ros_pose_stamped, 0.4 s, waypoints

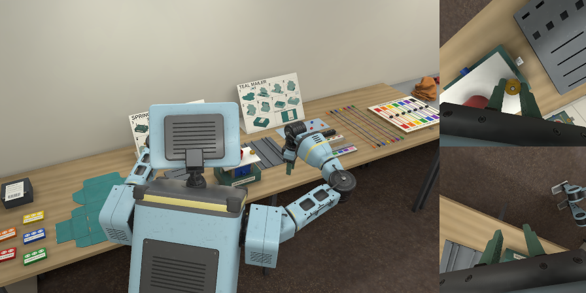R 537 -325 979, -1 0 -100, -96 28 0, 38. L 595 2 943, -1 2 -100, 22 98 1, 26. Base. Camera -747 -271 2002, 80 17 -58, 20 -98 -1
right_pose: {position: {x: 0.5368, y: -0.3246, z: 0.9786}, orientation: {x: 0.601, y: -0.799, z: 0.000, w: 0.003}}
right_gripper: {position: 0.0379}
left_pose: {position: {x: 0.5947, y: 0.0019, z: 0.9426}, orientation: {x: -0.109, y: -0.994, z: -0.007, w: 0.006}}
left_gripper: {position: 0.0261}
base: {forward: 0.0000, left: 0.0000, turn_left: 0.000}

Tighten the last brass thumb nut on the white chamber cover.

right_pose: {position: {x: 0.5368, y: -0.3245, z: 0.9789}, orientation: {x: 0.605, y: -0.796, z: -0.002, w: 0.000}}
left_pose: {position: {x: 0.5949, y: 0.0017, z: 0.9421}, orientation: {x: -0.532, y: -0.846, z: -0.005, w: 0.006}}
left_gripper: {position: 0.0150}
base: {forward: 0.0001, left: 0.0004, turn_left: 0.001}
